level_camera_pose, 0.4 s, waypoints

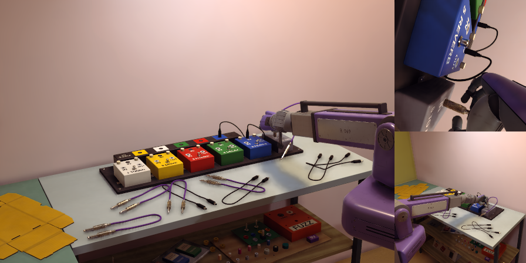R 299 707 1971, 50 44 74, -83 0 56, 10, tips 18 27 104, 18 69 105, 6 36 86, -9 31 78, -18 32 68. Base. Camera 797, -1 34 94, 100 2 0
R575677743550544574417500556010t500500500i500500500m500500500r500500500l500500500 B500500500

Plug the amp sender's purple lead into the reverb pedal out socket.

R572669735550544575417500556011i500499500r500500501l500500503
